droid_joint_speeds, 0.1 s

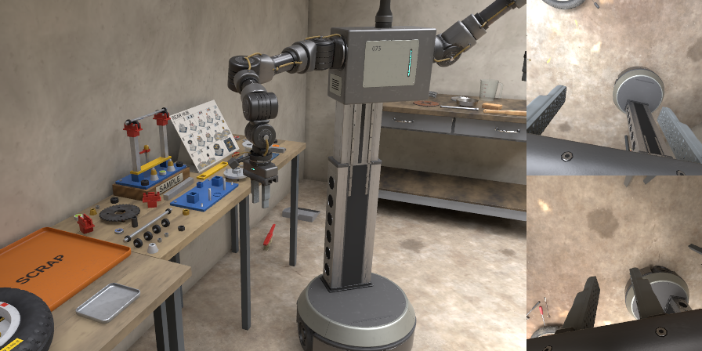R joints 81 63 -95 70 -76 1 164, 496 -584 218, 0 0 -100, -92 -40 0, 37. L joints -27 139 39 112 -71 39 147, 450 375 541, 0 0 -100, 0 -100 0, 110. Torso joints 907. Base. Camera 1758 -885 785, -91 22 -35, 24 97 0

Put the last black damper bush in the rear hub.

[0.01, 0.08, 0.02, 0.14, 0.00, -0.03, 0.05, 0.66, 0.07, -0.05, 0.02, 0.10, -0.02, -0.01, 0.05, 0.00, 0.000, -0.055, 0.000, -0.07]
